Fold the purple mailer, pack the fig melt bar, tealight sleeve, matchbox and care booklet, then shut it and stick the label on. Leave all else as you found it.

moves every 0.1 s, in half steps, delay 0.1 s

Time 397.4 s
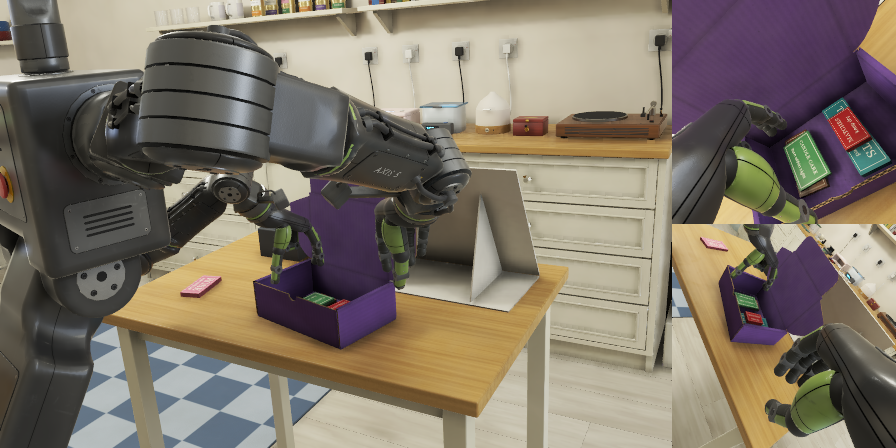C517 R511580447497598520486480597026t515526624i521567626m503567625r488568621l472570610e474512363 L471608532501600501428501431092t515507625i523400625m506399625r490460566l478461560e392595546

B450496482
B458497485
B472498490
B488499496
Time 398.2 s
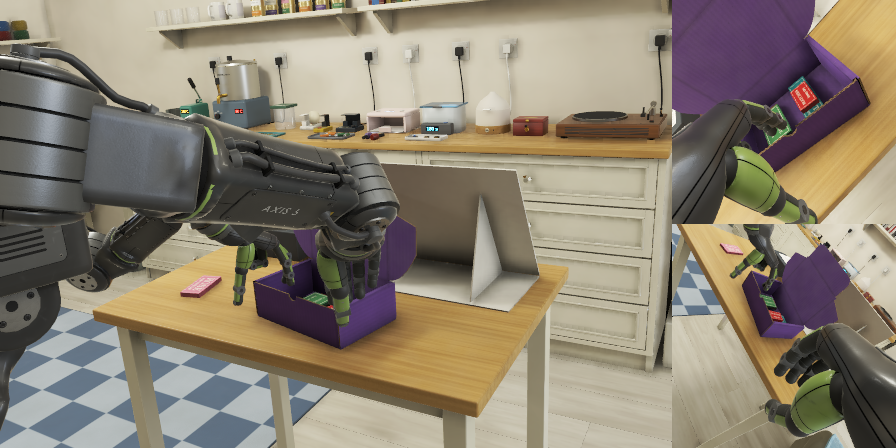C517 R495580426498598520491480597026t515526624i521567626m503567625r488568621l472570610e452512342 L459608513501600501424501435092t515507625i523400625m506399625r490460566l478461560e380595529

hold
hold
hold
hold
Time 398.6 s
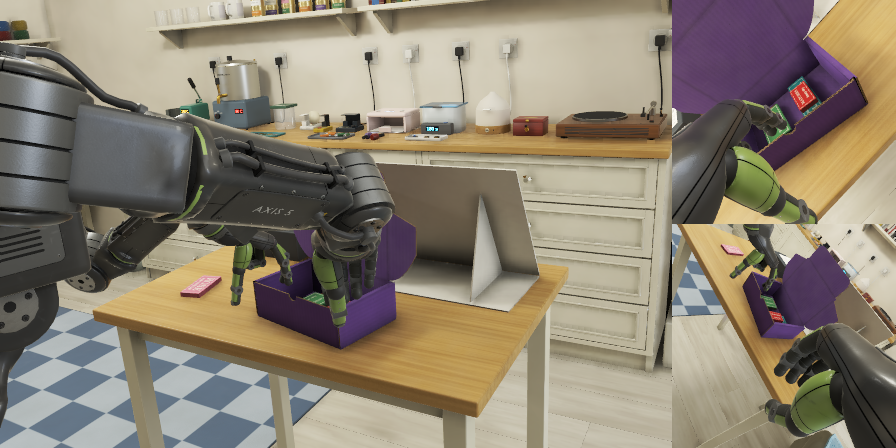C517 R493580425499598521491479597026t515526624i521567626m503567625r488568621l472570610e451512341 L458608512501600501424502435092t515507625i523400625m506399625r490460566l478461560e379595529

hold
hold
Rt500497501i500505501m501502501r500499500
Rt500486502i501517502m501511502r500489494l501496499
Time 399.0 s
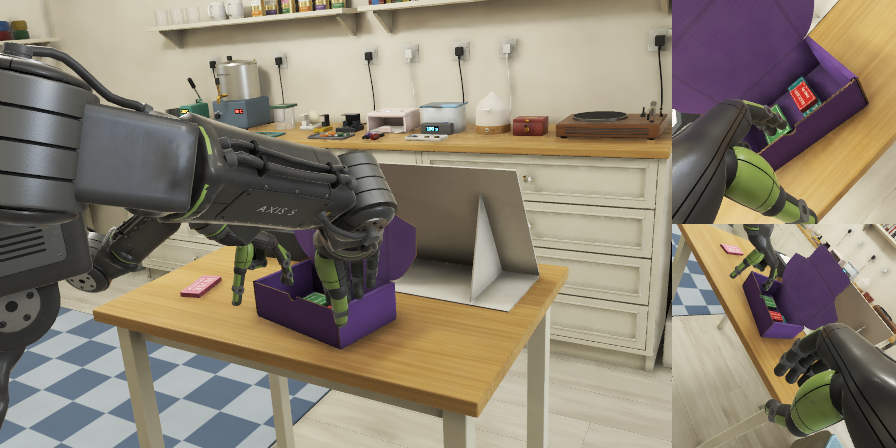C517 R494580425498598521491479597026t515526624i521568626m504567625r488568621l472570610e451512341 L459608512501600501424502435092t515507625i523400625m506399625r490460566l478461560e379595529

Rt500473501i502527501m501524502r501477479l505480490
Rt501468498i502527499m502532500r502474459l507469471
Rt501475497i502521497m502527498r502485454l505476456
Rr501495472l501491463
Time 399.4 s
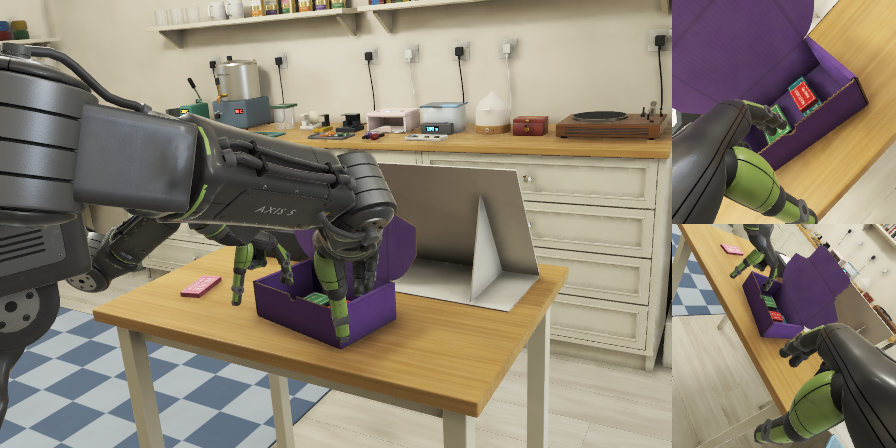C517 R494580425498598521491479597085t515497625i523598627m505596627r490540588l478542589e451512341 L459608512501600501424502435092t515507625i523400625m506399625r490460566l478461560e379595529

Rl499501482
Ri500503499r500500498l500502495
R497498503t500502501i500501500r500501496l501500498 L499496502t500498500i500501500m500502500
R506498521502508504500m500498500 L506486508t500497501i500502501l501500499
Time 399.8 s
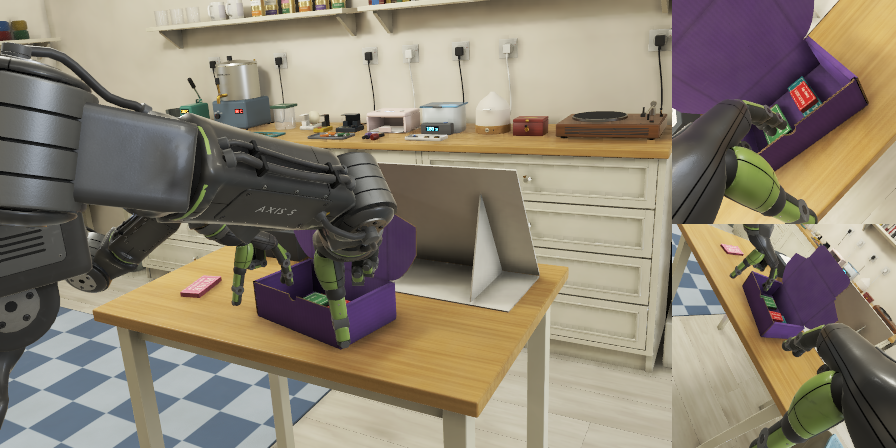C517 R494580425498598521491479597096t515488623i524605625m506606625r490539569l478539561e451512341 L459608512501600501424502435092t515507625i523400625m506399625r490460566l478461560e379595529

R514498543504516511500t500504501i500497501m500495500r500501498 L516472516501500498500t500498500i500503500m500503500l501500500
R519498555506518515500t500508502i500496501r500501499l500500499 L520464522501498498500i500502500m500501500
R521500559504520517500t500504501 L522462524501498498500t500495501i500503500m500503500r500499498l500499498
R522500561506522515500t500506502i500498501m500497501 L522460524503500497500t500498499i500503500m500504500r500499500l500499500
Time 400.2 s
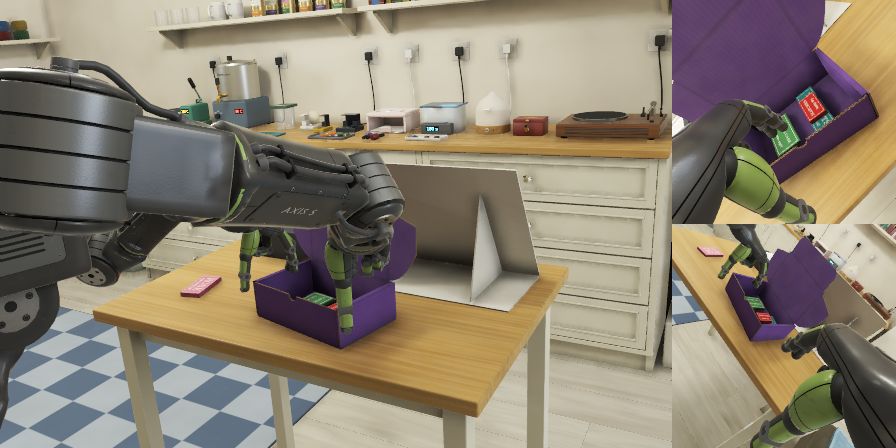C517 R497580434492597524504476597092t515494625i523601626m506602625r490540566l479539559e457515344 L462602516502600502425503434086t515504625i523403626m506402625r490460566l479461560e383593530

R521498559506522515500t500515502i500493501m500492500r500500498l500501498 L520460522503500497500t500498499i500504500m500505500l500500501
R519498558504520514500t500501499i500497499m500496499r500500501l500500501 L519458521m500504500r500500501
R521498559506520515500m500496499l500500501 L517458520501498498500t500497500i500503500m500505500
R521498559506522515500t500495498i500499499m500498500 L519458521503498497500t500498500i500499500m500501500
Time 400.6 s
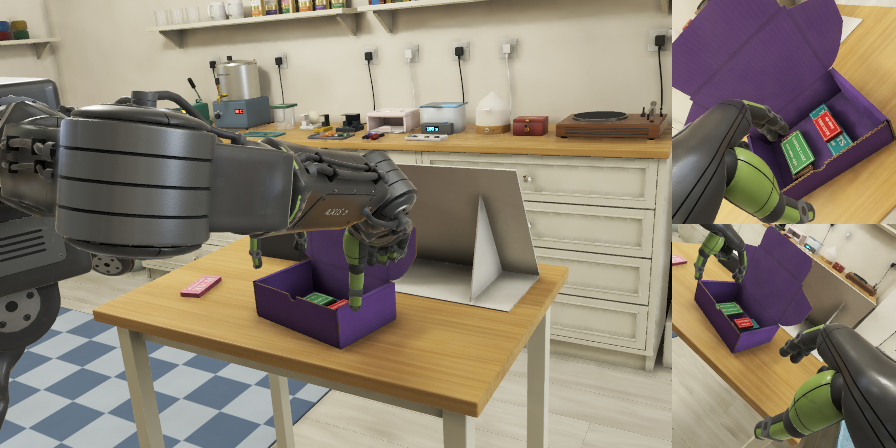C517 R502581447485595529522475594078t516502626i523595626m506596625r490540565l479539559e466521349 L468593521503600503425504434078t515501624i523408626m506408625r490459566l479461560e389588532

R521498559506522515500i500499500m500497500 L520458520t500493501i500502500m500502500r500500499l500500499
R519500558506522515500t500515501i500492501m500491500r500500498l501500498 L520458520501498498500t500495500i500503500m500503500r500501500e529466522
R519500558506522515500t499504500i500495500m500495500r500500499l501500500 L519458521m500505500e526458535
R519498558506522515500t499502500i500496500r500499500 L518458523503500497500t499498500i501503500m500504500l501500500e523454538
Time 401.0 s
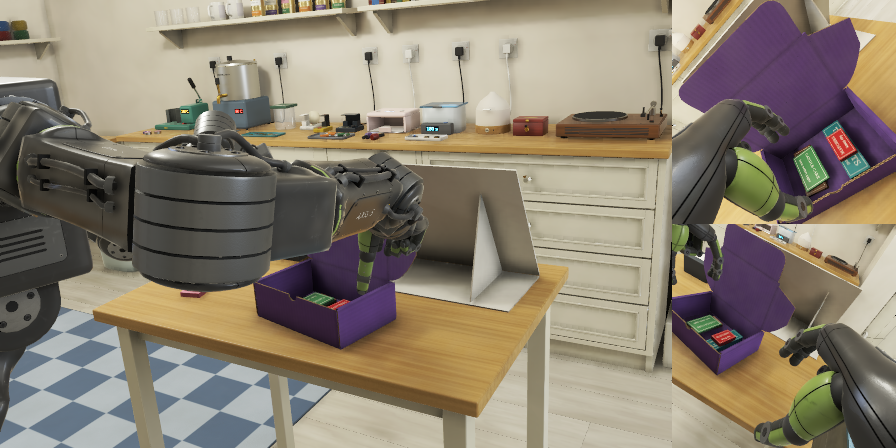C517 R507581460479591535541475588069t515506625i523591626m506589625r490540565l479539559e474529355 L473585525504600505426506433069t516495625i523410626m506411625r490460566l478461559e396583535

R519498558506520515500t500500499i500497499m500498500r500500501l500500501 L519458521t499497500i501503500m500505500e521454534
R518498559506520515500i500496500 L519458521501498498500t500497500i500504500r500499500e521452531
R519498558506522515500i500495500m500495500 L520458520500498497500i500504500m500504500e520450530
R518500557504522514500t500501500i500499500m500499500 L520460520501500496500t500497500i500504500m500503500e517452527
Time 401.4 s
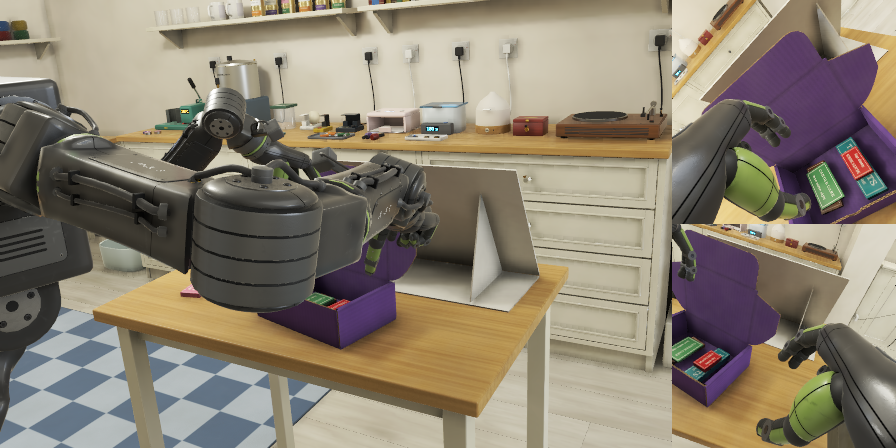C517 R512581474475587542556478580064t515507624i523587625m506586625r490540566l479539560e481537363 L478576530505600506427508432061t515492625i524414626m506417625r490460566l479461559e400572542

R518500557503522515500t500511500i500495500m500495500r500500498l500500499 L520460522503500497500t500497500i500504500m500504500e515450526
R519498558504522517500t500503500i500497500r499500500l500499500 L519460524t500496500i500504500e515448526
R519498558506522515500t500504500i500495500m500495500r500500501l500500501 L522460524501498498500t500496500i500505500m500504500e515446523
R519500558506522515500t500501500i500499500m500499500r500500501l500500501 L522462524503498497500t500496500i500505500e512448520
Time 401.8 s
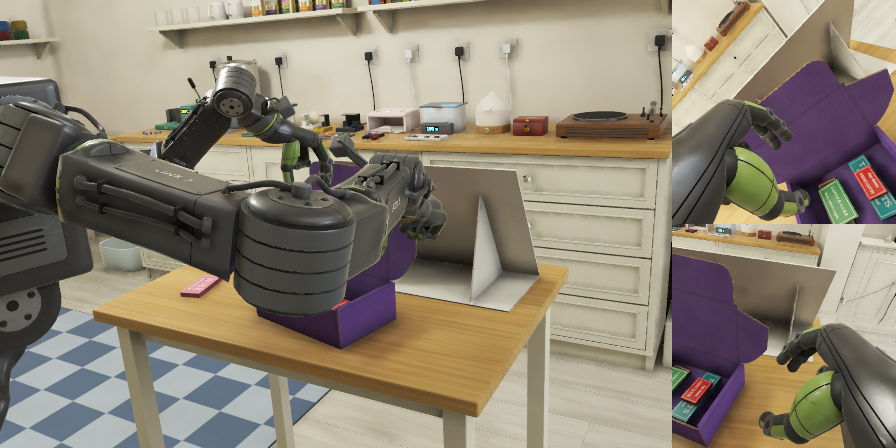C517 R517582487472583549571483568054t515513624i523582625m506581625r490540565l479539559e487542373 L483568535507600507427510432053t515488625i524419626m506421625r490460566l479461559e404561548

R519500558506520515500t500512499i500495500m500495499r500500498l500501498 L523464525t500496500i500505500m500504500e509452518
R519500558506520515500t500502500i500497500m500497500r500500499l501500500 L525468526501498496500t500496500e510448516
R519498558506522515500t500504500i500495500m500496500r500500501 L527470528t500496500i500504500m500504500e507452514
R518498557506522515500t500502500i500495500m500496501r500500501l500500501 L528474529503498497500t500495500e508462506
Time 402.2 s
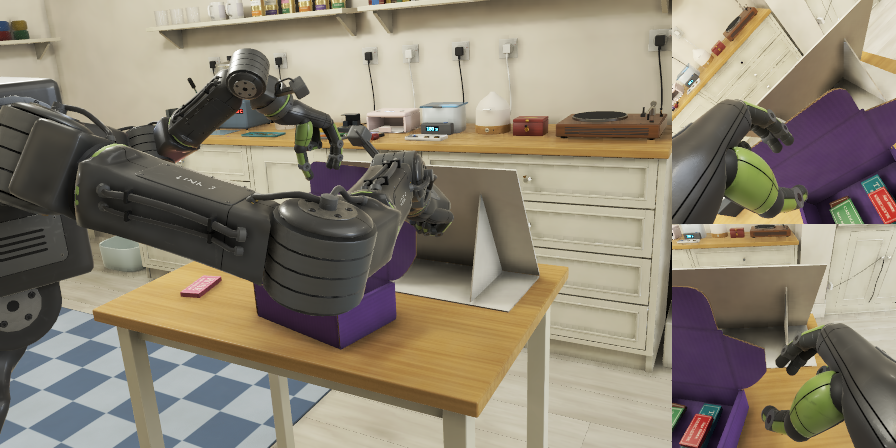C517 R522582500471577557582490556044t515518624i523578625m506577625r490540565l479539559e491548384 L489561540509599509428512431043t515483625i524425626m506425625r490460566l479461559e406550553

R518500557506522515500i500495500m500496500 L528478529t500498500m500501500
R518500557504520514500t500504500i500495500m500495500 L528484529503500497500t500493499i500505499m500503499r500500499l500500499
R516498553504518514500t500505499m500497499l500500499 L528488529504500495500t500498500i500502500m500501500r500501500l500500501
R507498532504512508500t501516497i500493499m500493498r500500497l501500498 L516494519t500494499i500504499m500503499r500500499l500500499
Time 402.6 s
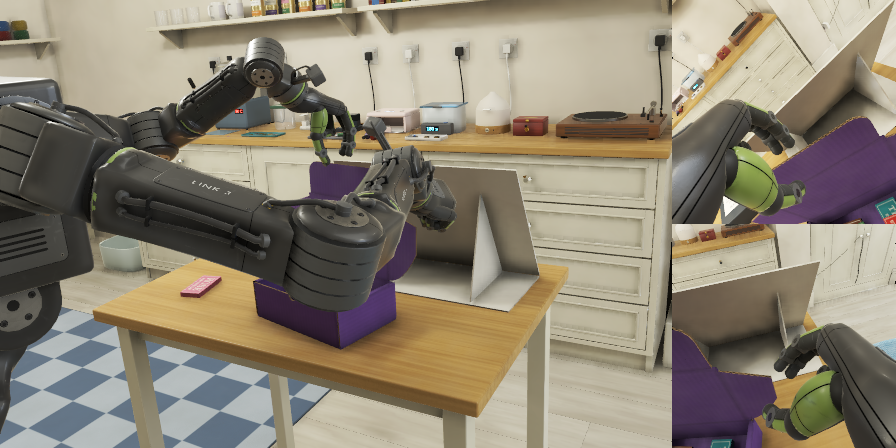C517 R527583512472572564591498542035t515522624i523571625m506572625r490540566l478539560e493552397 L496557547510599510429515431034t515478624i524430625m506428625r490460566l479461559e408544553

R499498510t500502500i500498500m500499500r500501500l501500500 Lt500499500i500501500m501500500r500500501l500500501
R498498499498502499500t500508498i500494499m500495499r500500499l500500499 Li500499500m500501500
R497496497t499492501i500503500m500502501r500500502l500500501 L496498499m500500501
R494496500500500500500t499494501 Lt500501500i500499500
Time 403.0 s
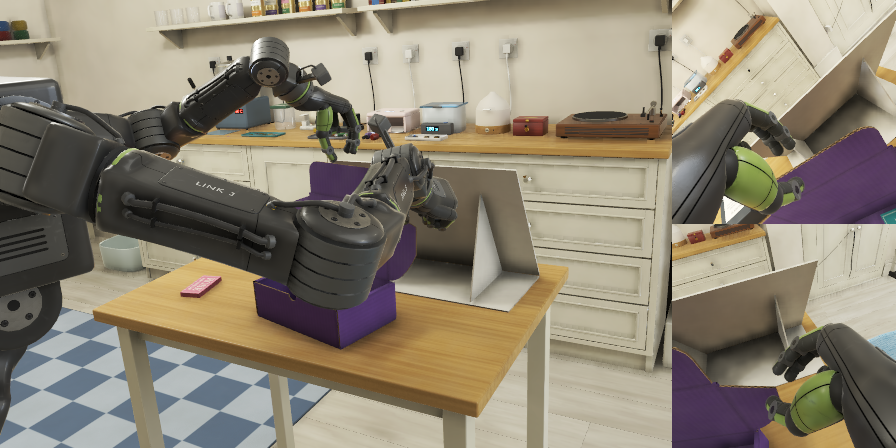C517 R528583515473571565592500538021t516531623i523566625m506567624r490540565l479539559e494554401 L498557548511599511429516431031t515476624i524430625m506429625r490460567l479461560e409543552

R496498502r500500501
Lr500500499
L499506502
L499526504
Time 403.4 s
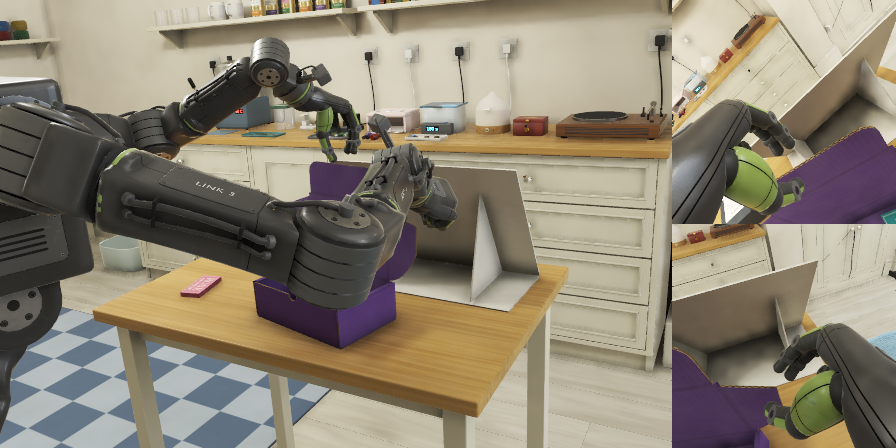C517 R528583515473571565592500538031t515524624i523570625m506570625r490540566l479539559e494554401 L498557549511599511429516431032t515477624i524430625m506429625r490460566l479461560e409543552

L500542506
L502548507
L500540506
hold
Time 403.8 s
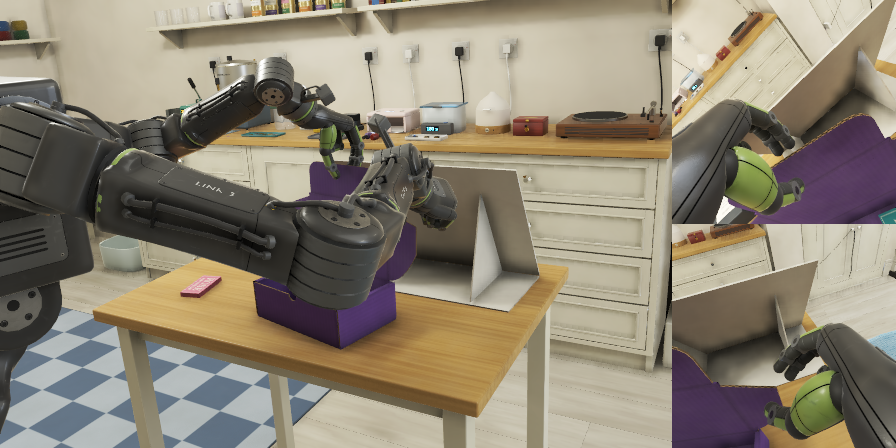C517 R528583515473571565592500538031t515524624i523570625m506570625r490540566l479539559e494554401 L499566550511599511429516431032t515477624i524430625m506429625r490460566l479461560e407547552

L497502500
hold
Lt500496500i500504500m500505500
hold
Lt500496500i500504500m500505500
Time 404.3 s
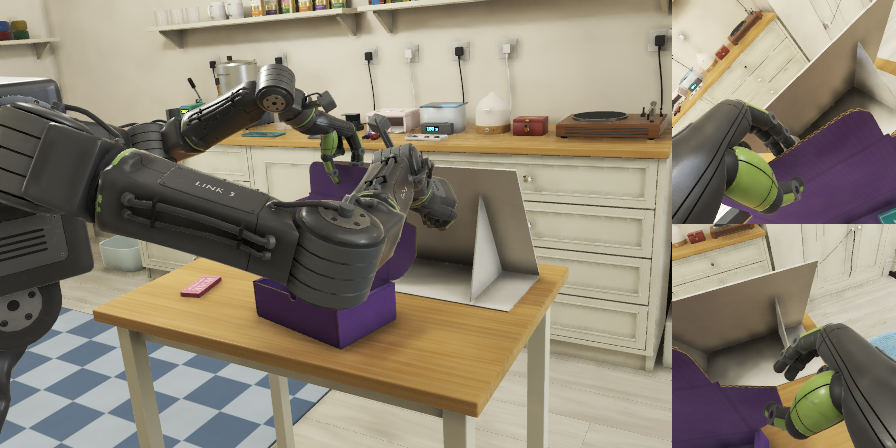C517 R528583515473571565592500538031t515524624i523570625m506570625r490540566l479539559e494554401 L499568550511599511429516431028t515475624i524432625m506432626r490460566l479461560e407549552

Lt500496500i500504500m500505500
Li500504500m500505500
Lt500497500i500504500m500506500
Lt500497500i500505500m500506500
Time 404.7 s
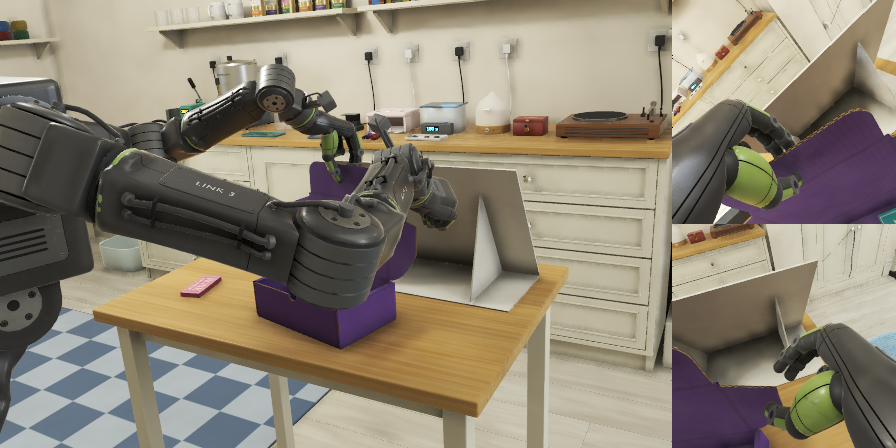C517 R528583515473571565592500538031t515524624i523570625m506570625r490540566l479539559e494554401 L499568550511599511429516431018t515470624i524437625m506438626r490460566l479461560e407549552

Lt500496500i500504500m500506500
Lt500496500i500505500m500506499
Lt499496500i500505500m500506499
Lt499496500i500505500m500505500
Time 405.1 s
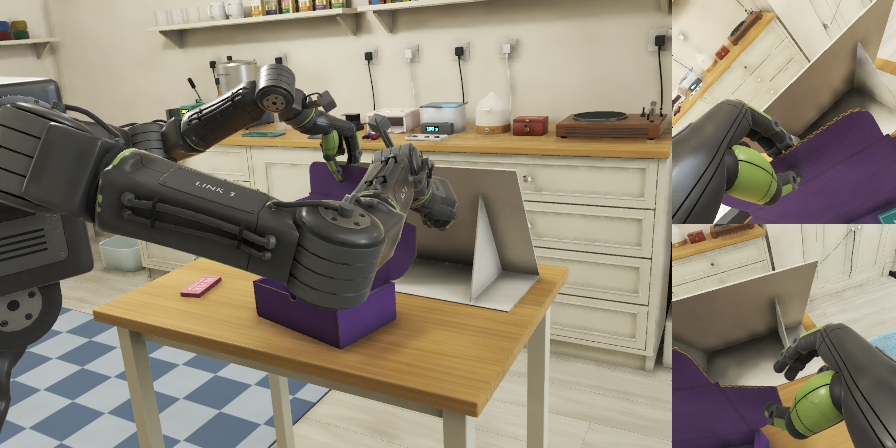C517 R528583515473571565592500538031t515524624i523570625m506570625r490540566l479539559e494554401 L499568550511599511429516431007t516466624i524442625m506446625r490460566l479461560e407549552

Lt500496500i500505500
Lt500499500m500501500
Lt501494498i499502499m500503498l500500499
Lt501488496i498504498m499506496r500500497l501500497
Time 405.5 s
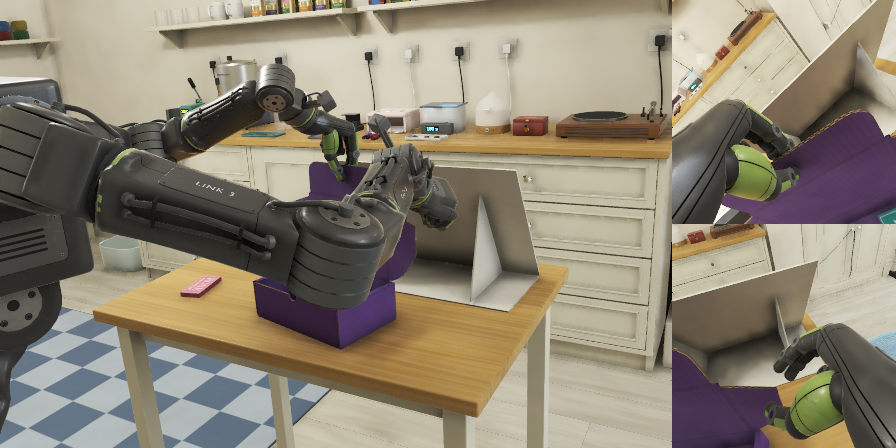C517 R528583515473571565592500538031t515524624i523570625m506570625r490540566l479539559e494554401 L499568550511599511429516431001t515464624i524448625m506448626r490460566l479461560e407549552

Lt502483494i498506497m499508495
L496498499503498497500t502485494r500500497l501499497
L493498496509498489500t502485494i499506497m500509495r500500497l501500497
L490498494517500483500r500500497l500500498
L488500493521500478500r500500497l500500498
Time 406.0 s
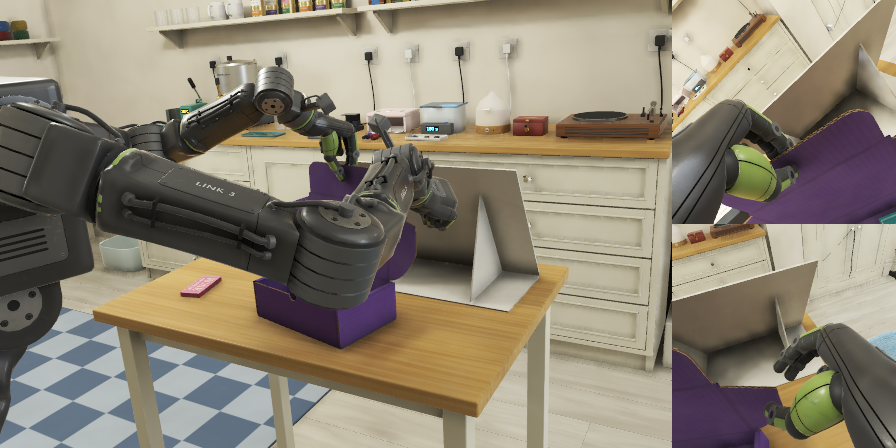C517 R528583515473571565592500538031t515524624i523570625m506570625r490540566l479539559e494554401 L499568550514598514430520431000t515462624i523448625m506449625r490460562l479460556e406550552

L488502493523500475500t501485495r500500497l500500498
L486502491525500474500e478520510
L486504491523500475500t501486495m497510495r500499498l500499498
L488508493523500475500
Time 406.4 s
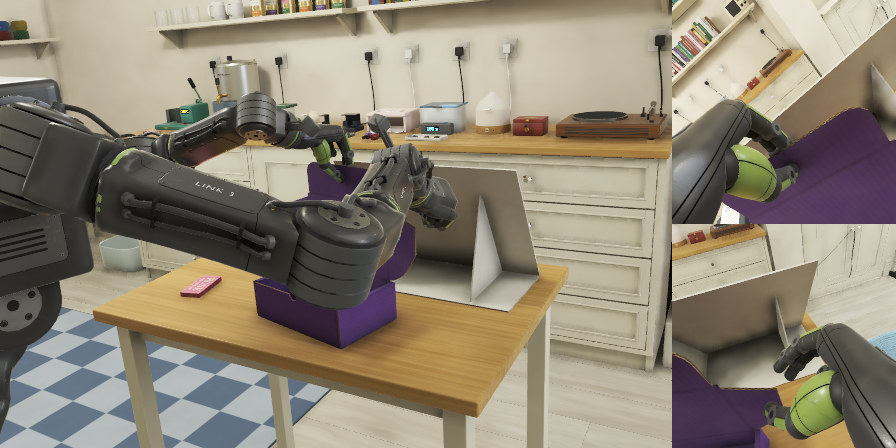C517 R528583515473571565592500538031t515524624i523570625m506570625r490540566l479539559e494554401 L498568549531590531436544437000t515461624i524447625m508448625r490460559l479460553e401555555

L488510493523500475500
L490512494525498477500i498508497m499511494r499499499l500499499
L490516494525498477500
L490520494526500475500
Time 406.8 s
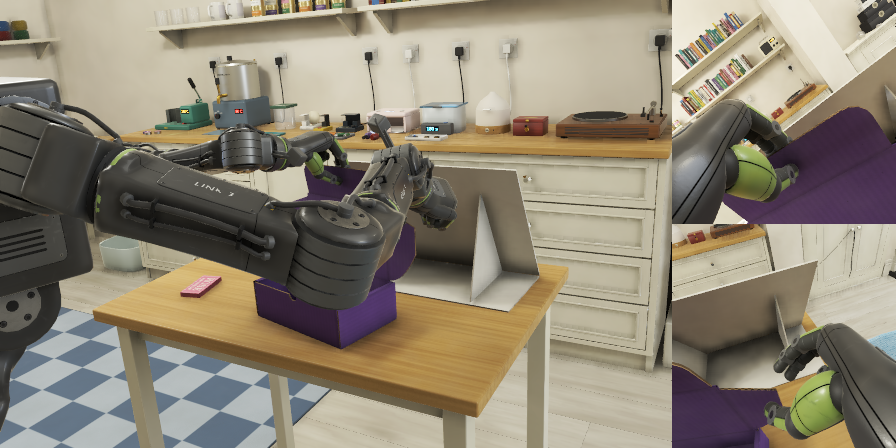C517 R527583515473571565592500538031t515524624i523570625m506570625r490540566l479539559e494554401 L496569547547576546446565447000t515461623i524446625m505448626r490459557l478459552e397560555

L488526495526500475500r500498499e485524496
L488530495525500477500
L490536497525498477500
L493544499523498475500t501489496m500513493
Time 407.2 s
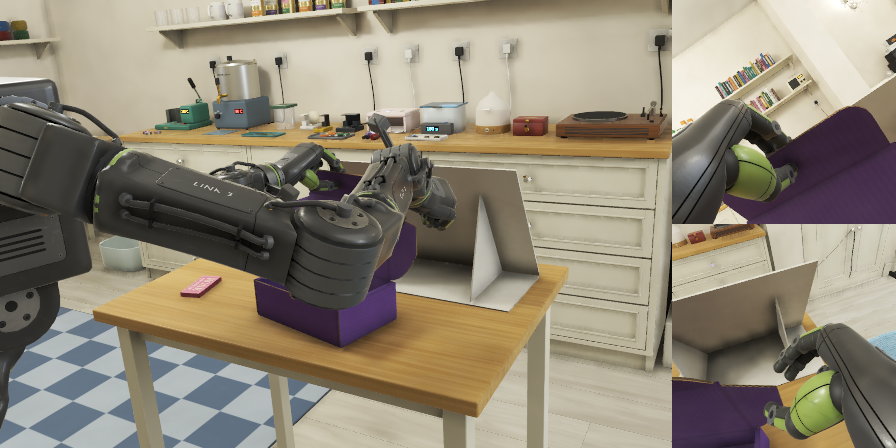C517 R527583515473571565592500538031t515524624i523570625m506570625r490540566l479539559e494554401 L495570545560555558460583461000t515460623i524446625m505447626r490457556l478459551e394565554

L496548502522498477500
L499552504524498478500
L499552507524500478500
L499544507520500480500e512516473
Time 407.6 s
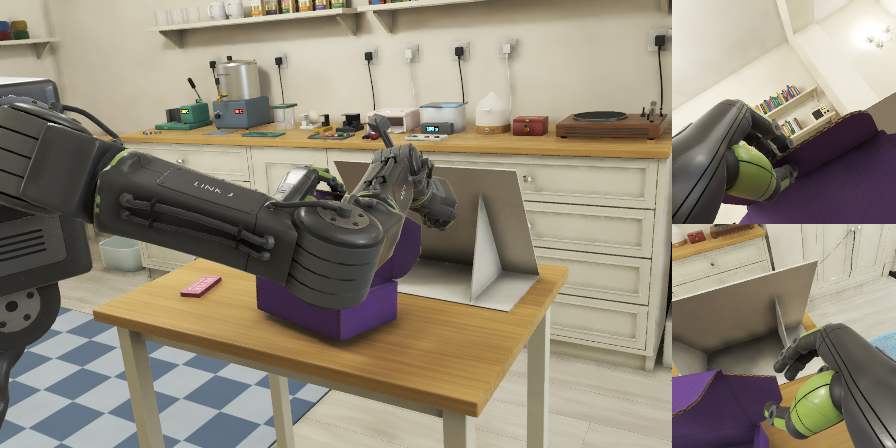C517 R528583515473571565592500538031t515524624i523570625m506570625r490540566l479539559e494554401 L494577545568532566477595477000t514460623i523447625m502447626r490457556l478459551e393572550

L499530507512498489500t501493498i499504499m503508496
L497510503500498500500t500498499i500499500m500501500
L494496500491498508500t500500499i500498500m499498500
L494488500488500511500t500502500i500496500m498497500
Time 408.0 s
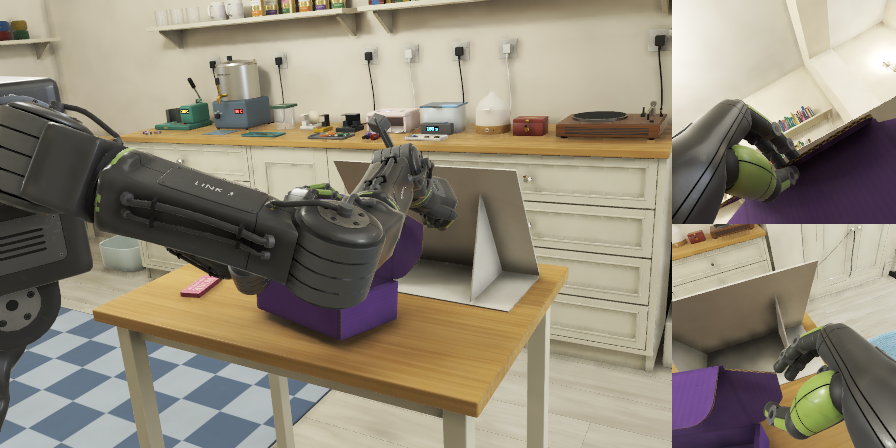C517 R528583515473571565592500538031t515524624i523570625m506570625r490540566l479539559e494554401 L495582545570519569487598487001t514462624i523447625m504447626r490457556l478459551e394574547

L493484502490500512500t500500499i500499500m499500500
L494484500490498512500t500502500i500499500m499499500
L494484500489498509500t500507500i500492499m500492499r500501502l500501502
L493482499489498509500t500507501i500490500m503490499r500502506l500501503
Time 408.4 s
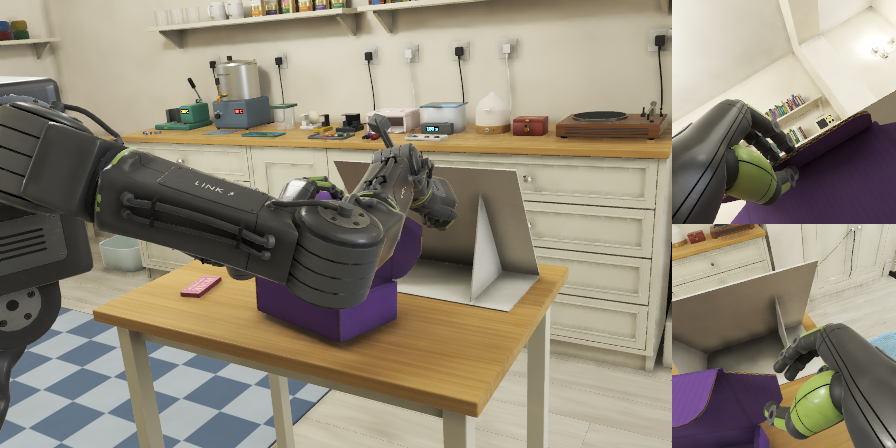C517 R528583515473571565592500538031t515524624i523570625m506570625r490540566l479539559e494554401 L494580544568530567479595479005t514463623i523443625m501443626r490457556l478459551e393572549

L486480491492500509500t501508501i500488500m504488499
L472476477i500494501m504494500l501501505
L460474467t501506500i500496500m502496500r500500502e493500505
L455474460m501499500r500500502l501501504e495502503
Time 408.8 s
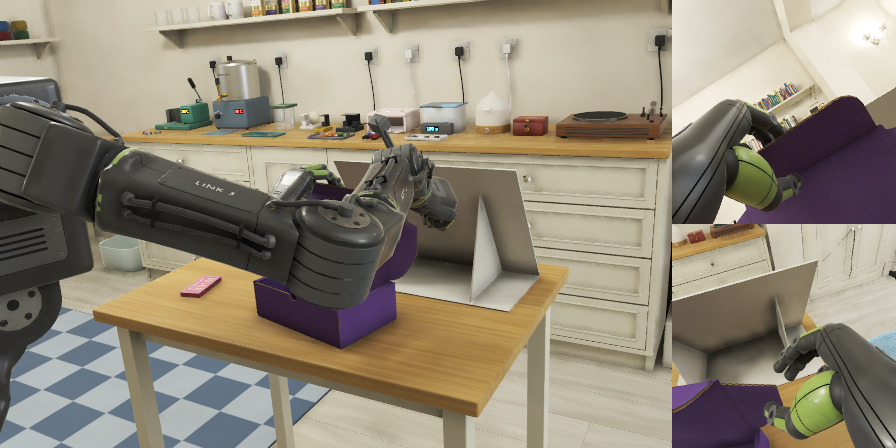C517 R528583515473571565592500538031t515524624i523570625m506570625r490540566l479539559e494554401 L491576542566537565473593474026t515472624i523431625m505431625r490459562l478460555e391572551

L463478466r500500502l500500502e497502500
L480490483r500500502
L494496498r500500502l500500501
hold
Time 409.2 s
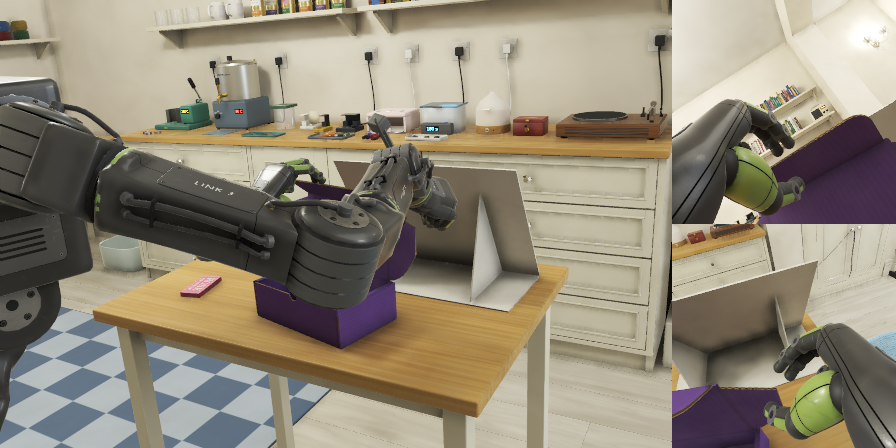C517 R528583515473571565592500538031t515524624i523570625m506570625r490540566l479539559e494554401 L484572535566537565473593474031t515476624i523429625m506430625r490459564l478461559e390572552

L499498502498500499500r500501501
hold
hold
hold
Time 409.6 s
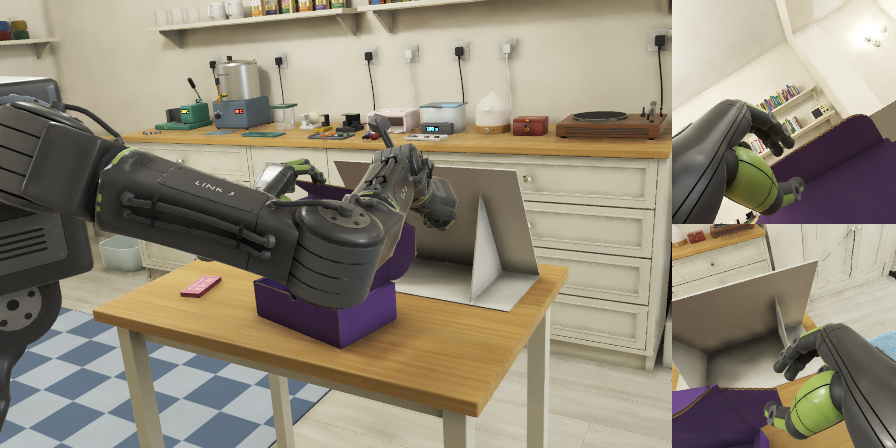C517 R528583515473571565592500538031t515524624i523570625m506570625r490540566l479539559e494554401 L484573536566537565473593474031t515476624i523429625m506430625r490460566l478461559e390572551

L486484517489500501500
L473472535479502500500
L463462550470504501500
L458460556466504503500e450474547
